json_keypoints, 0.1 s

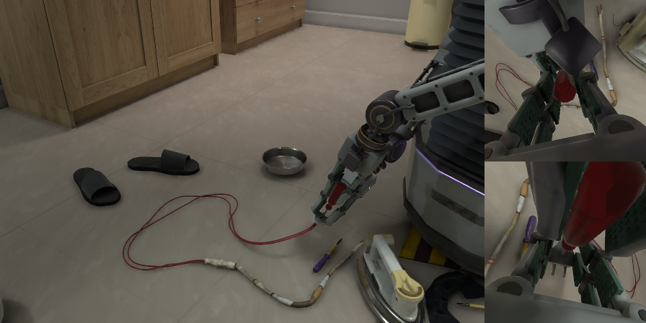R 486 -205 106, 81 3 -59, 30 -88 37, 33. L 475 -173 187, 18 -32 -93, -31 88 -37, 26. Camera 1084 489 756, -41 -77 -49, -88 48 -2
{"right": {"points": [388.8, -209.1, 176.8, 477.6, -181.6, 96.4, 493.8, -228.7, 116.0]}, "left": {"points": [453.6, -134.6, 298.4, 468.0, -153.1, 178.5, 482.4, -193.7, 195.4]}}

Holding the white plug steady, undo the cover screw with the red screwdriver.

{"right": {"points": [388.2, -208.5, 177.8, 482.1, -195.2, 103.5, 488.4, -213.5, 111.1]}, "left": {"points": [454.0, -133.3, 298.6, 472.8, -163.5, 183.5, 479.1, -181.1, 190.9]}}
